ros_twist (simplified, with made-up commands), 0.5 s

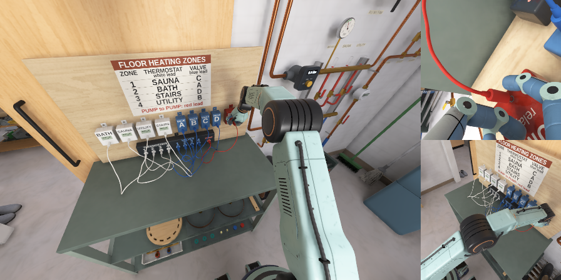R 692 -161 181, 39 1 -92, 92 2 39, 43, tips 0 28 102, 23 11 144, -31 15 144. Base. Camera 53 186 685, 72 -21 -66, -28 -96 0

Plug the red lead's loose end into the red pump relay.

twist: {linear: {x: -0.029, y: 0.000, z: 0.010}, angular: {x: 0.01, y: 0.04, z: -0.04}}
gripper: {position: 0.036}
thumb: {thumb_x: 0.000, thumb_y: 0.000, thumb_z: 0.000}
index: {index_x: -0.004, index_y: 0.003, index_z: 0.004}
middle: {middle_x: 0.008, middle_y: -0.005, middle_z: 0.005}
cmd_vel: {linear: {x: 0.000, y: 0.000}, angular: {z: 0.000}}
